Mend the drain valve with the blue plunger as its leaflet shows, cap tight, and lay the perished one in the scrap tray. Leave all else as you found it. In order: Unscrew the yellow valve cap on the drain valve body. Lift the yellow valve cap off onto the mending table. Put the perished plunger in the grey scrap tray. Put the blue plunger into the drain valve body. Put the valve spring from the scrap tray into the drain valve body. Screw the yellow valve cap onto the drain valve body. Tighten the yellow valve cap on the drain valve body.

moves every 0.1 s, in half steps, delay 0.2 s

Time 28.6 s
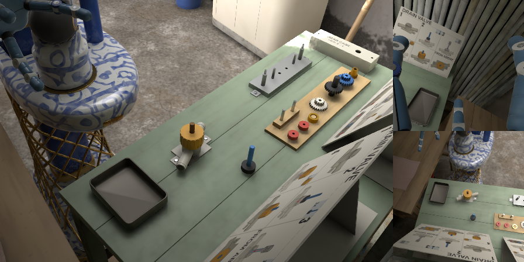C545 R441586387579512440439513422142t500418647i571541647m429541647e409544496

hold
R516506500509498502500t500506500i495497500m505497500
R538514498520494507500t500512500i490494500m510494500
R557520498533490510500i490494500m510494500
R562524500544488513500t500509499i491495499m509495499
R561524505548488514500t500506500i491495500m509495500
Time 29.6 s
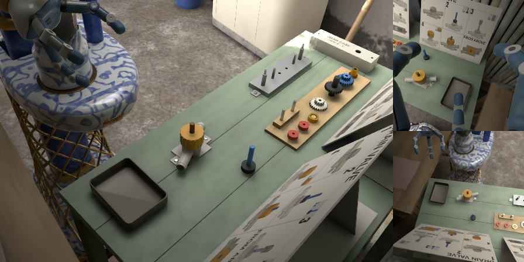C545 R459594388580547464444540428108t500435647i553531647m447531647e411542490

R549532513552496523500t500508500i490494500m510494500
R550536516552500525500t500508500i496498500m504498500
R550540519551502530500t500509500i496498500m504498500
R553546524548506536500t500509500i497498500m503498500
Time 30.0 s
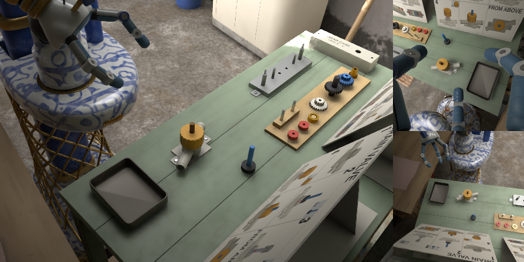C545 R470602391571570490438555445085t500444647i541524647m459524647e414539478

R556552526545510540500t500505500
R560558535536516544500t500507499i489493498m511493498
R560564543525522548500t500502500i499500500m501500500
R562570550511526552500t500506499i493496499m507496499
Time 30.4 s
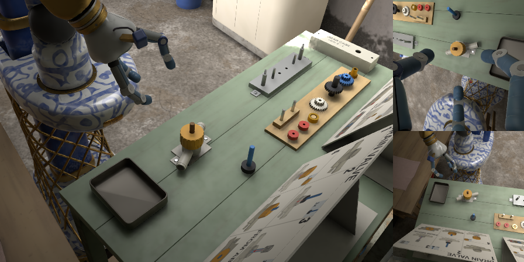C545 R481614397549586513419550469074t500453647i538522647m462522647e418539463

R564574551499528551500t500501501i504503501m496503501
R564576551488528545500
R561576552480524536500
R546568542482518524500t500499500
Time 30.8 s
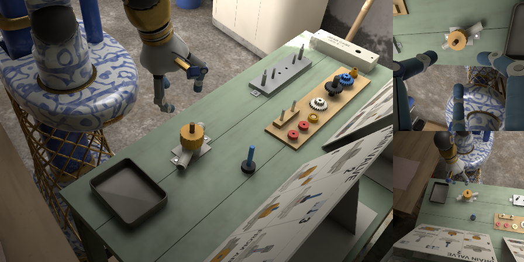C545 R493630407516598513402517488065t500458646i534520646m466520646e425541452

R528554526488510514500
R511534512493504505500
R502514504
R500502500
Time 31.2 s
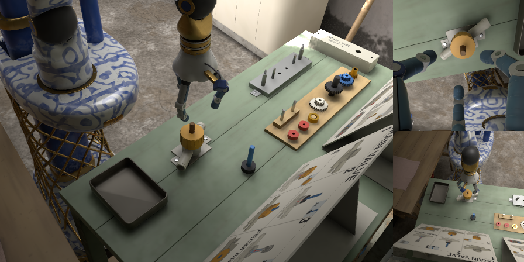C545 R502643413500600501400500498070t500456647i537522647m463522647e436544446

hold
Rt500501500i499499500m501499500
R494506495500504500500t500503499i497498499m503498499
R487518484500508500500t500510498i488493497m512493497
R487540484500518500500t500503499i496498499m504498499
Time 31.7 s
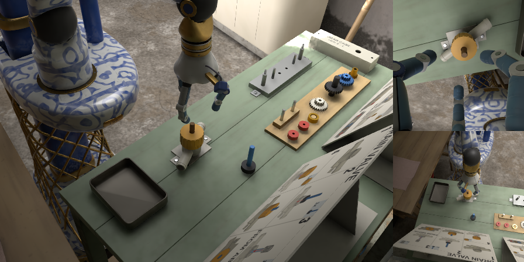C545 R502644413500600500400500498070t500456647i537522647m463522647e436544446

R494564492500532500500t500509499i489494498m511493498
R500572497500534500500t500497501i505503501m495503501
R500568500500528500500
R500554500500516500500
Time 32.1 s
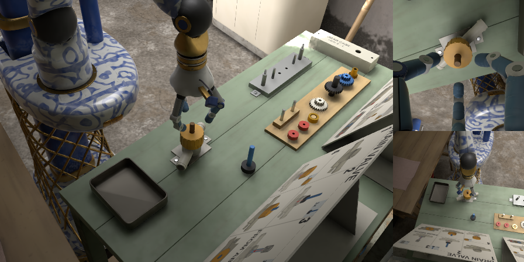C545 R500652411500600500401500512054t500463645i530517645m470517645e439546443

R500538500t500500501i501500501m499500501e524510497
R500522500t500504500i497498500m503498500e518504507
Rt500505500i496498500m504498500e509502508
R500502500t500505500i496498500m504498500
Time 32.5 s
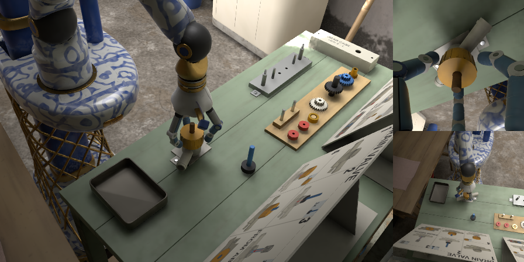C545 R500665411500600500403500525063t500460647i534520646m466520646e445549440

Rt500505500i496498500m504498500
Rt500502500i496498500m504498500
Rt500499500i496498500m499500500
Rt500505499i496497499m505497499
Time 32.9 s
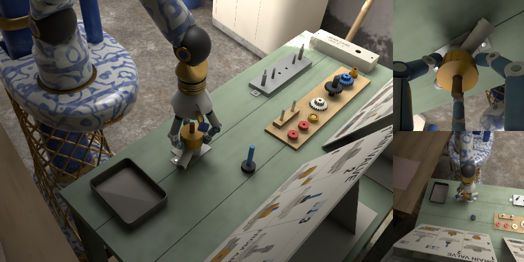C545 R500666411500600500403500525053t500466647i530517646m470518646e446549441

R498500499500472500500t500513496i487492495m514492495
R501500498498426499500t500521493i479488491m524486490
R501498498498398499500t500522492i478486489m526487488
R502498501497388500500i481483490m529490488
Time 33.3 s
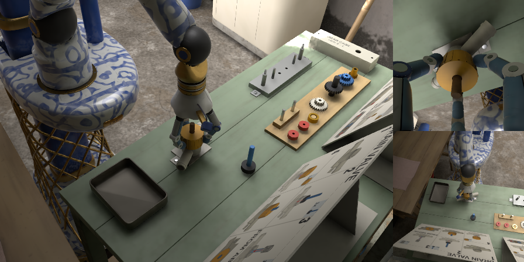C545 R500666411500600500401500510049t500467647i526517646m469515646e446549440

R500498503497388500500t500520492m530492488
R500498500498388499500
R500498500498388499500i478485489m526489489e485506474
R501498498497388500500
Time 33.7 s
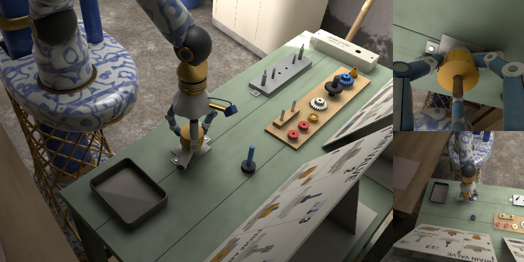C545 R500666411500600500425500434048t500468646i527516646m471516646e444550437

R501498498497388500500
R502498501498390499500
R502498501498388499500e483508470
R502498501498388499500
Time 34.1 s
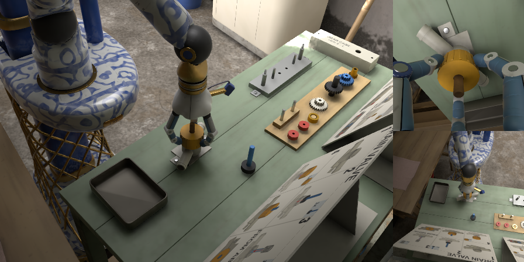C545 R500666411500600499499499400048t500468646i528516646m472516646e441551432

R502498501500390500500
R502498501499390502500
R500498503498390499500
R500498503498388499500e479516466
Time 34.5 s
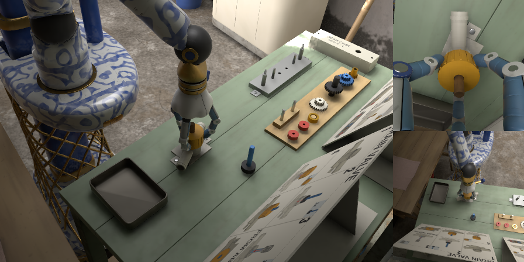C545 R500666411500600500573500432048t500469646i528516646m472516646e438553426

R500498503498388499500
R499496504498390499500
R499498504498390499500
R499498504500388500500e480528459
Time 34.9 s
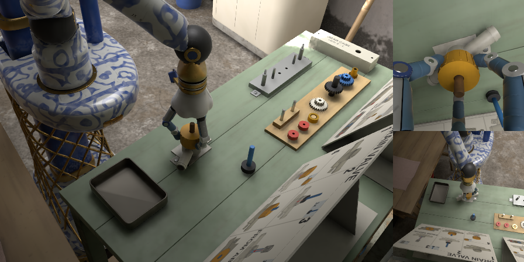C545 R500666411500600500600500509048t500469646i527516646m471516646e434556419

R499496504500388500500
R498496506498388499500
R496498505498388499500
R496496505500390500500i477486489e481536460
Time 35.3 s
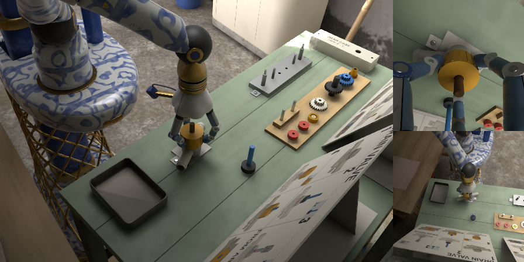C545 R500666411500600500561500579048t500468646i527516646m471516646e430562411

R496496505500390500500
R495496503498388499500t500519493m527490488
R496496505498388499500
R495496503500388500500
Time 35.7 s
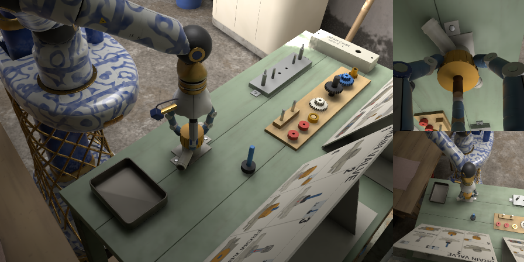C545 R500666411500600500482500598048t500468646i527516646m471516646e427569403

R496496502500388500500e487542468
R496496502500390500500
R496496502498390499500
R496496502498390499500i477488490m524490490
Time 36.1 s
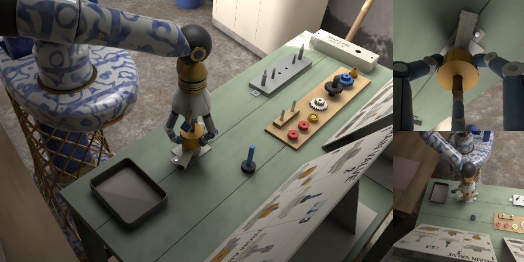C545 R500666411500600500415500552048t500467646i527515646m472516646e425577397

R496496502500416500500t500509497i489494496m512495496e494532482
R496496502502462501500t500500499i499500500m499500500
Rt500499500i500501500
Rt500499500i501501500m499501500
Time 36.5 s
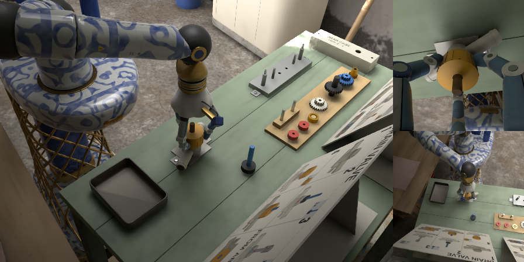C545 R500665411500600500401500488049t500467646i528515646m472515646e424585392

Rt500499500i501501500m499502500
Rt500498500i502502500m497502500
Rt500496500i505504500m496503500
Rt500496500m496503500
Rt500498500
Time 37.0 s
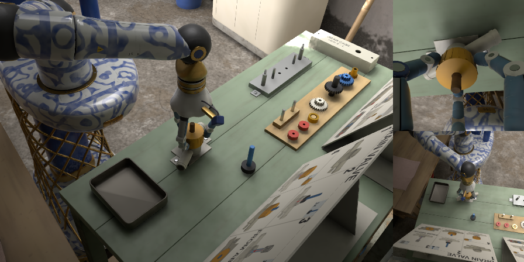C545 R500665411500600500401500487055t500463647i530516646m469517646e423585392

R500500500500510500500i501501500
R503500500500548500500
R503502500500588500500
R503502500502604501500e506468518
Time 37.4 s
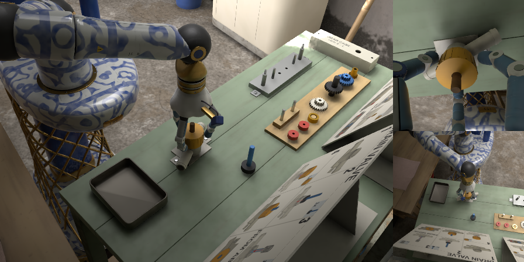C545 R500665411500600500400500490064t500460647i535519647m466520646e423585392

R501500498502606501500
R500500500502606501500e505466522
R502498501502606501500
R500498500502608501500
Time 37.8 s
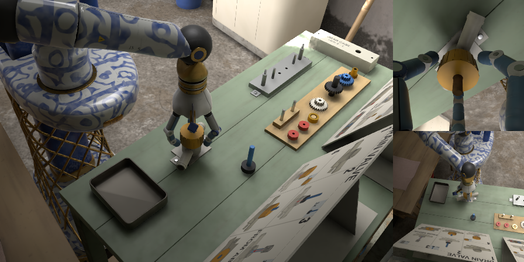C545 R500666410500600500418500558064t500460647i535520647m466520646e425578396

R500500500500608500500e508466528
R500500500500606500500
R500500500502606501500
R500498500503606500500
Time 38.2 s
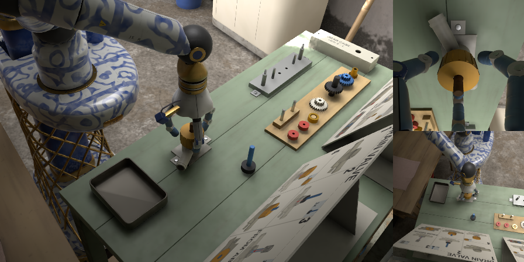C545 R501665411500600500485500599064t500460647i535520647m466520646e427570402

R500498500503606500500e513470532
R500500500502606501500
R500500500502608501500
R500498500502608501500e513476534
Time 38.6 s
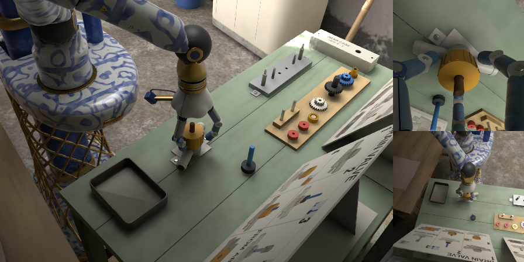C545 R500665411500600500560500580064t500460647i535520647m466520646e430563409

R498498499502606501500
R498500499502606501500
R500500500501606498500
R500500500501606498500e514484530
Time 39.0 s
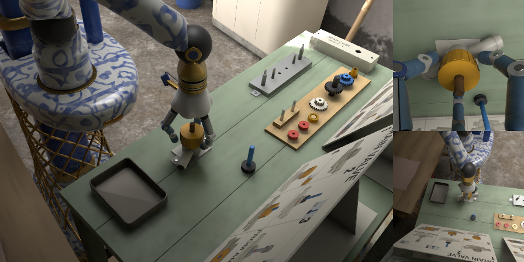C545 R500665411500600500599500512064t500460647i535520647m466520646e433557417

R500498500502606501500
R500498500502606501500
R500498500502606501500
R500500500503606500500e512490523
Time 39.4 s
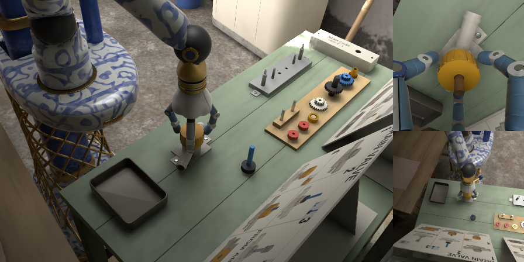C545 R500665411500600500578500437064t500460647i535520647m466520646e437554424

R500500500501606498500
R500500500500606500500
R500498500502606501500
R500498500503606500500e510496519
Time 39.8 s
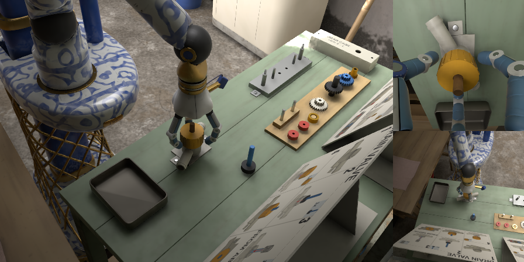C545 R500665411500600500509500400064t500460647i535520647m466520646e440551430

R500498500501606498500
R499500502502606501500
R500500500502606501500
R500500500502606501500
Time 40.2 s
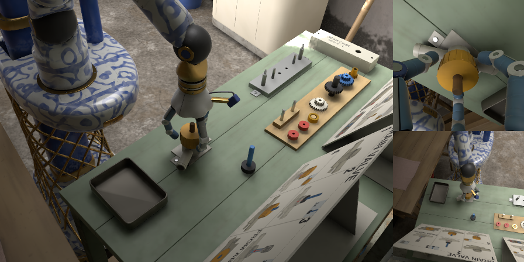C545 R500665411501600500435500424064t500460647i535520647m466520646e442550435

R500500500500596500500t500503500i497499500m503499500
R500500500500558500500t500505500i496498500m504498500
Rt500505500i496498500
Rt500505500i496497500m504497500
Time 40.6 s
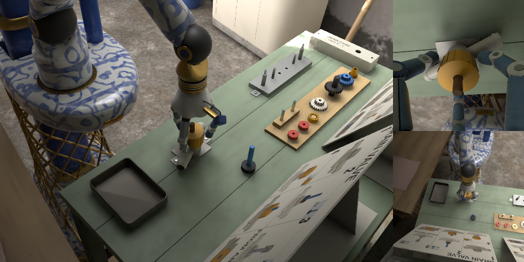C545 R500665411500600500400500491063t500460647i534520647m466520646e445549440

Rt500505500i496498500m504497500
Rt500505500i496498500m504497500
Rt500501500i499500500m501500500
Rt500508498i490494497m510494497
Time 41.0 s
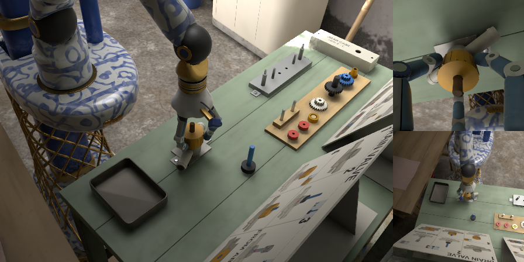C545 R500665411500600500400500499052t500466647i530517647m470517647e446549440

Rt500516494i481489492m520489492
R500500500500490500500t500521492i475485488m526485488e495500490
R500498500500450500500
R500498500498412499500m524486489
R499498502498396499500
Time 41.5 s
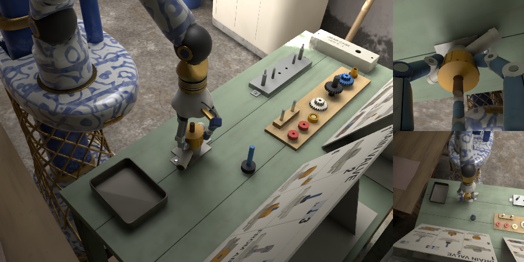C545 R500665411500600500400500491048t500468646i528516646m472516646e445549440

R497498500497394500500
R498498499497392500500
R498498499498394499500e484506476
R498498499500394500500
